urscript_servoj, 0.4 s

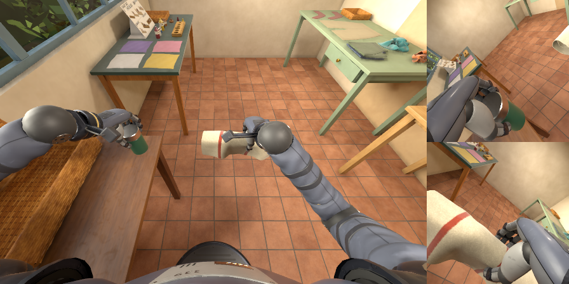R joints 28 23 -36 130 6 -101 42, 494 -121 212, 18 -1 -98, 98 0 18, 52, tips 15 8 124, 21 75 126, 3 75 126, -13 72 121, -28 69 109. L joints 32 73 -30 135 53 -67 41, 464 259 263, 14 -4 -99, -96 25 -14, 48, tips 15 -14 125, 21 -76 125, 4 -76 125, -13 -70 122, -27 -72 109. Torso joints 759. Base. Head 0 52. Camera 126 0 664, 62 0 -79, 0 -100 0
servoj([0.4832, 0.4014, -0.6305, 2.2649, 0.0995, -1.7556, 0.7384]) # right
rq_move(116) # right
set_thumb([0.015, 0.008, 0.124]) # right
set_index([0.021, 0.075, 0.126]) # right
set_middle([0.003, 0.075, 0.126]) # right
set_ring([-0.013, 0.072, 0.121]) # right
set_little([-0.028, 0.069, 0.109]) # right
servoj([0.5566, 1.2677, -0.5210, 2.3559, 0.9301, -1.1703, 0.7137]) # left
rq_move(129) # left
set_thumb([0.015, -0.014, 0.125]) # left
set_index([0.021, -0.076, 0.125]) # left
set_middle([0.004, -0.076, 0.125]) # left
set_ring([-0.013, -0.070, 0.122]) # left
set_little([-0.027, -0.072, 0.109]) # left
set_torso([0.759])
set_base([0.000, 0.000, 0.0000])
set_head([0.0011, 0.9070])

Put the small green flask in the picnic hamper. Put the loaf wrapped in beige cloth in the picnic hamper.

servoj([0.4842, 0.4011, -0.6299, 2.2628, 0.1004, -1.7550, 0.7377]) # right
rq_move(155) # right
set_thumb([0.016, 0.029, 0.122]) # right
set_index([0.020, 0.062, 0.123]) # right
set_middle([0.004, 0.067, 0.124]) # right
set_ring([-0.012, 0.070, 0.121]) # right
servoj([0.5601, 1.2646, -0.5215, 2.3540, 0.9315, -1.1738, 0.7116]) # left
rq_move(167) # left
set_thumb([0.016, -0.033, 0.122]) # left
set_index([0.020, -0.065, 0.123]) # left
set_middle([0.005, -0.069, 0.124]) # left
set_base([0.003, 0.000, 0.0000])
